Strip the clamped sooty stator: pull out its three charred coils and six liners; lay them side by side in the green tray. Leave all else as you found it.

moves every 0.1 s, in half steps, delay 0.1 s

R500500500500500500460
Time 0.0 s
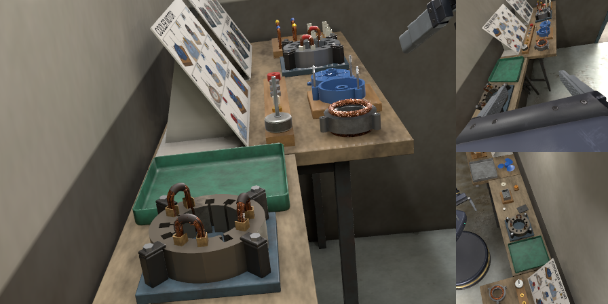C522 R558543421474554580596505528110e652487394

R489504500500500500460
R471510500500498500460
R446518496500490500460
R422526493499478498460
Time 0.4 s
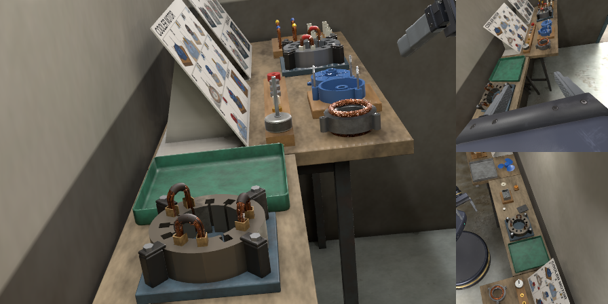C522 R552545420471554579595505531082e646484392

R411532492499468498460
R409534492499464498460
R413534491498462496466
R410532490498460496500
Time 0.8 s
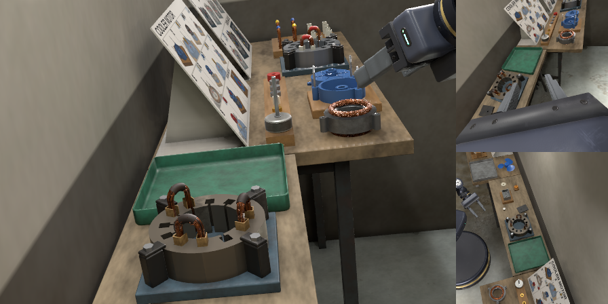C522 R533552418455555570585503553046e634479386

R411532492498460496500
R411534492498460496500
R413534491499462498500
R412534489499462498500
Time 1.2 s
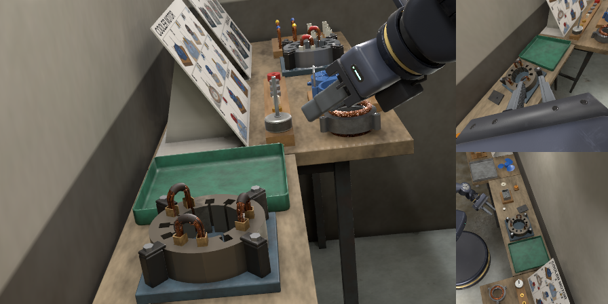C522 R514560416439557554567502574030e619477384

R413534491500460496500
R413536491500460496500
R415536492501462497500
R420536492500464500500
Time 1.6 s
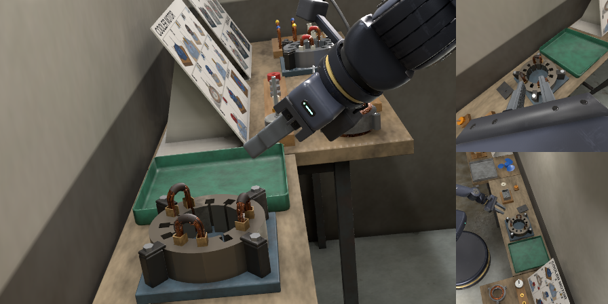C522 R495568414428560535544500590030e601477385

R431532492500472500500
R445530494500482500500
R459522496500490500500
R474516496
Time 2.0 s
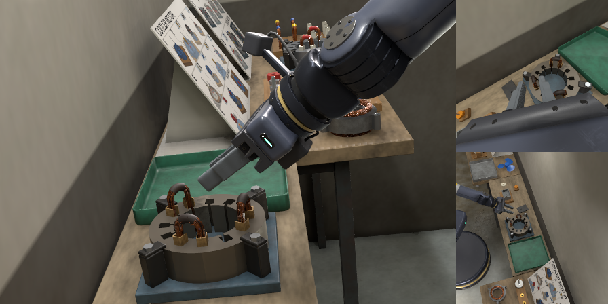C522 R482575413424560524530500595030e587480388

R485508496
R495502498
R501500502
hold
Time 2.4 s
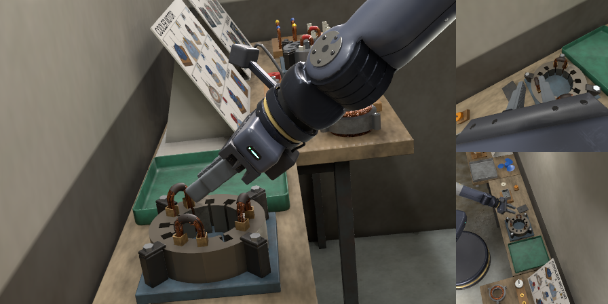C522 R480577413424560524530500595030e584481389

R501500502500498500500
hold
hold
hold
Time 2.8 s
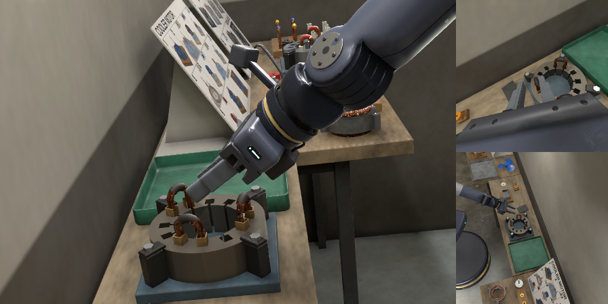C522 R480577413424560523529500596030e584481389

hold
R503498501
R504498500
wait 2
R499500503
R488508508
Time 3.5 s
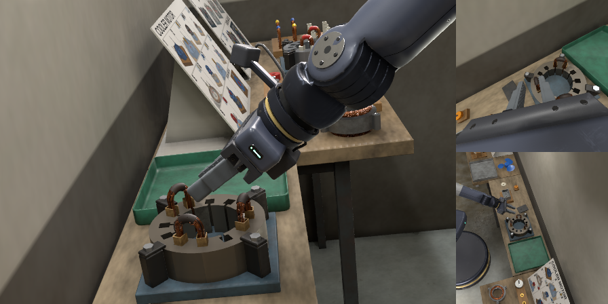C522 R480577413424560523529500596030e584481389

R475518513
R463530516
R462538517
R473544514
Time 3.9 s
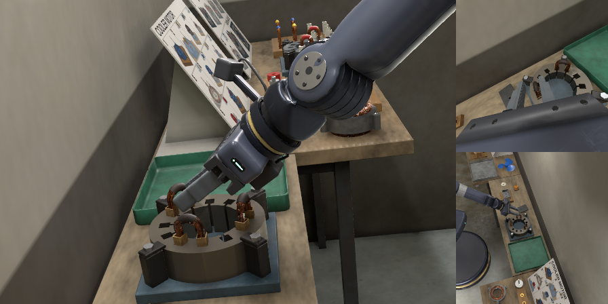C522 R473583416424560523529500596030e575485391

R486544508
R495534502
R498520501
hold
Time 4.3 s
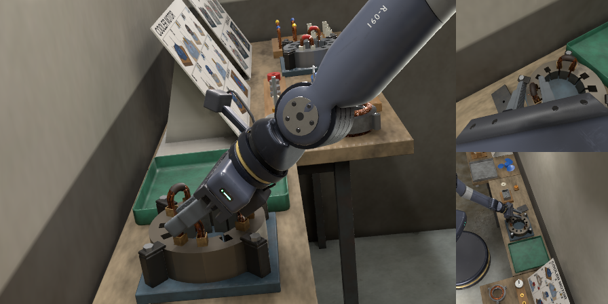C522 R471591417424560523529500596030e568489393

hold
hold
R503498501500500500470
hold
hold
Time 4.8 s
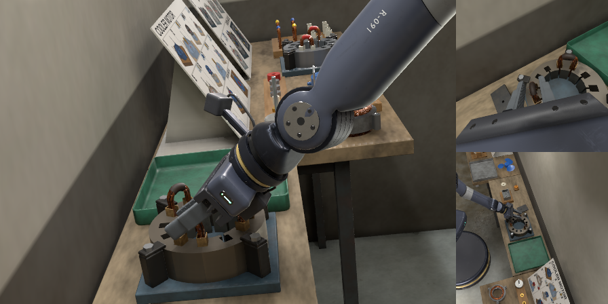C522 R471591417424560523529500596025e568489393

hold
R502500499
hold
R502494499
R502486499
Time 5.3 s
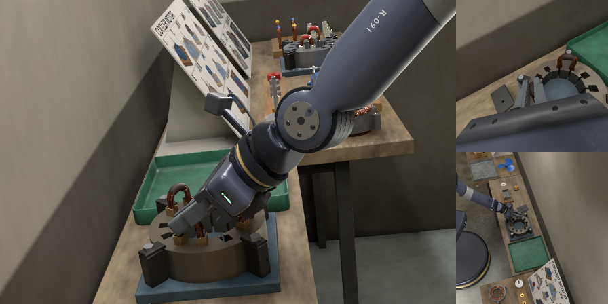C522 R471591417424560524529500596011e568489393

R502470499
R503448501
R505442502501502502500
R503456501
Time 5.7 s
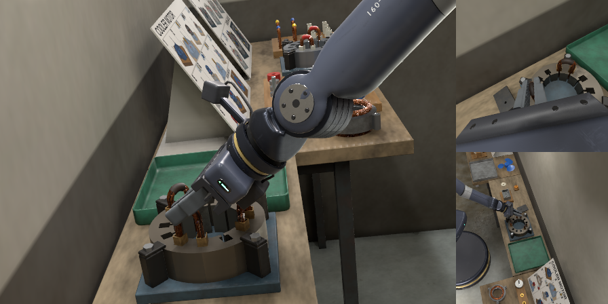C522 R471584417424560524529500596012e573486392

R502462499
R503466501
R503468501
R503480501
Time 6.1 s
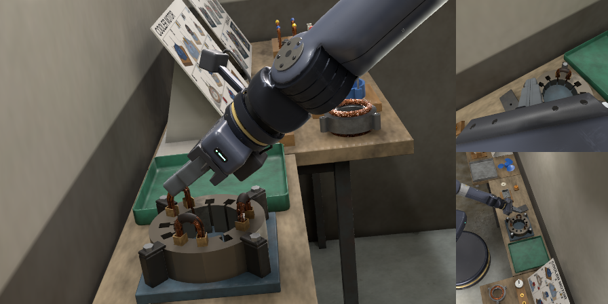C522 R471576417423559524530500595000e578483391

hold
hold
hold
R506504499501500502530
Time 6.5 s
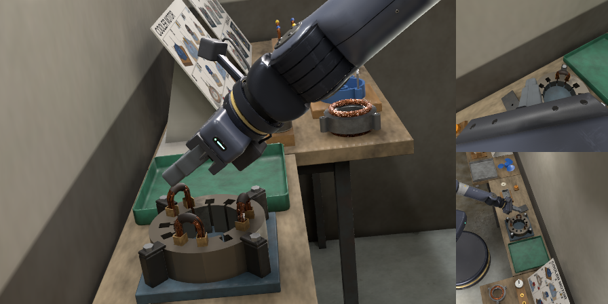C522 R471575417423559524530500595000e579483390

R510510498
R512514497500500504500
R512516497500500504500
R515520495501500506500
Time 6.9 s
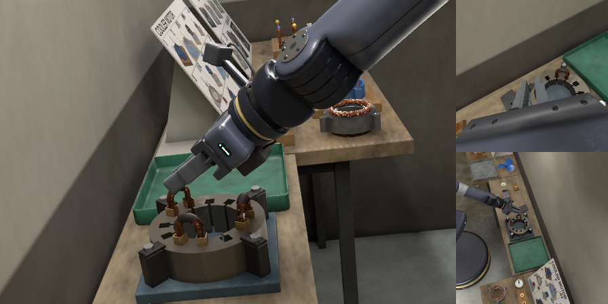C522 R473577417423558525530500595025e578483390

R517522494501500506500
R511516495
hold
R503502501500498500500
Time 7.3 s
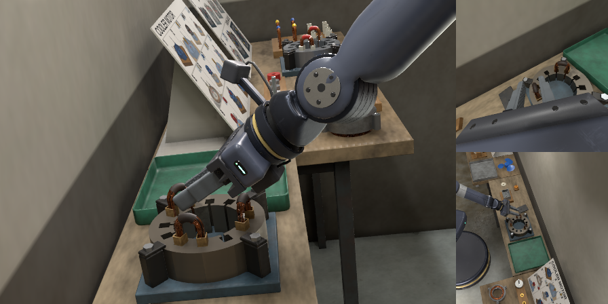C522 R475581416421556525530500595030e577484390

R503500501
hold
hold
R493512503
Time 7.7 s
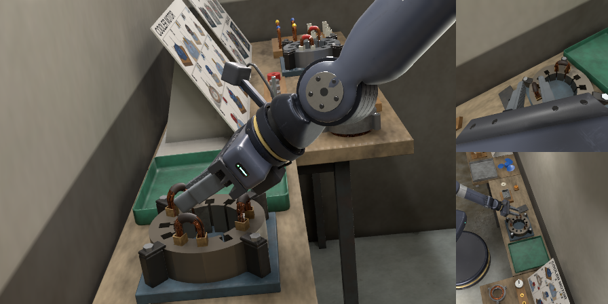C522 R476581416421556524529500596030e577484391

R484526507
R482536508
R485538507
R493532503
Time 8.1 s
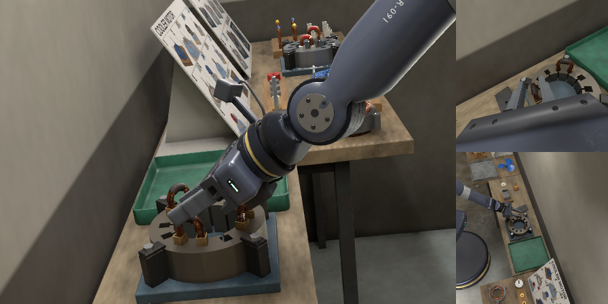C522 R472589417421556524529500596030e569488392

R496518502
R500506500
hold
R503500501
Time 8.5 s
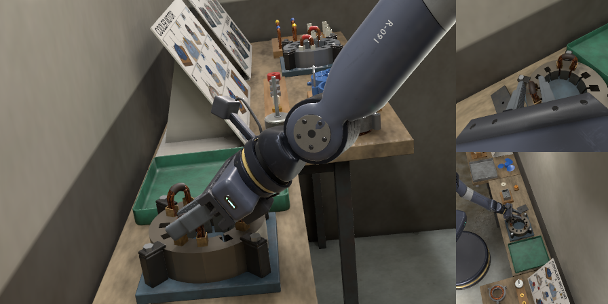C522 R471591417421556524529500596030e567489393

R503500501500498500470
hold
R503498501500500500500
hold
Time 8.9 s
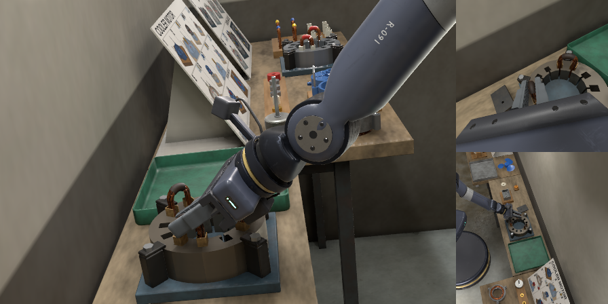C522 R471592417421556524529500596012e567489393

hold
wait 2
R503496501
R503492501
R503488501
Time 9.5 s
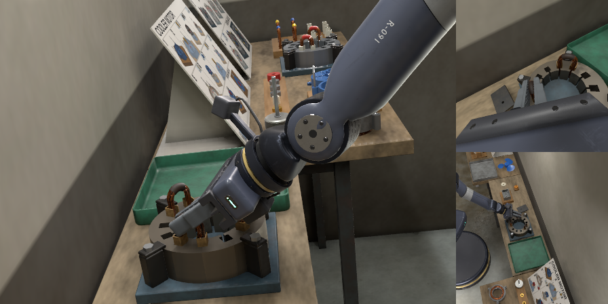C522 R471591417421556524529500596011e567489393

R501486502
R501484502
R502484499
R502488499
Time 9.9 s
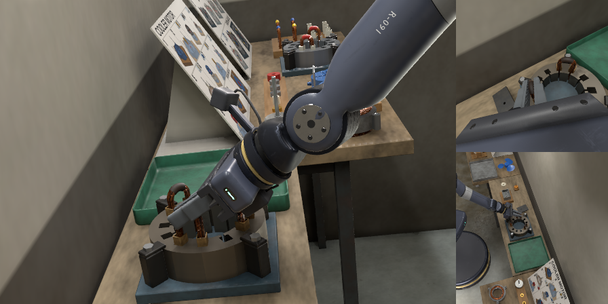C522 R471588417421556524529500596011e569488393

hold
hold
hold
R503482501
R503466501
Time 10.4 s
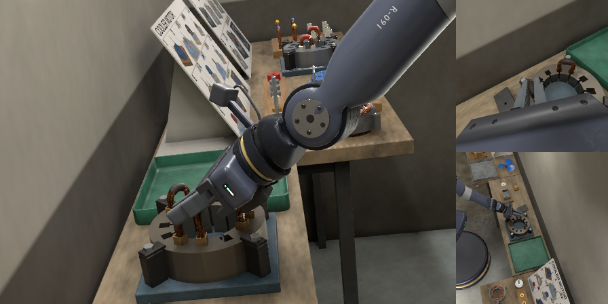C522 R471587417421556524529500596011e570487392

R503452501
R503450501
R503454501
R503462501
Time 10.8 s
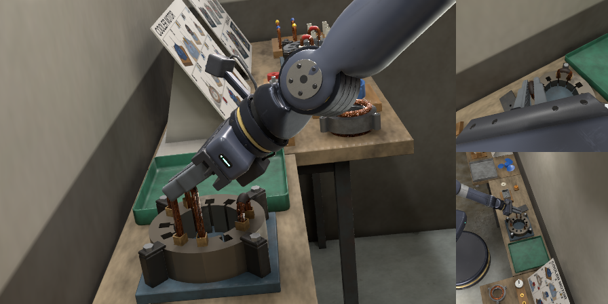C522 R471577417421556524529500596011e577484391

R502478499
hold
hold
R503498501
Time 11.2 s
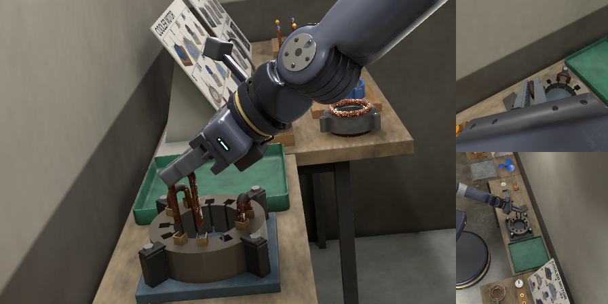C522 R471574417421556524529500596011e579483391

hold
hold
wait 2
R502484504502500504508
R503468507502500505500
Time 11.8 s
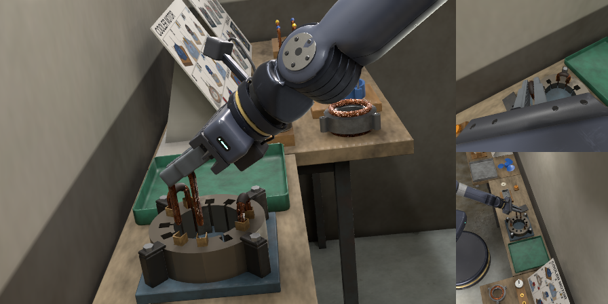C522 R471573417420555524529500596011e580483390

R505450526502500505500
R507440550504500505500
R511456578508500499500
R510482596507500492500
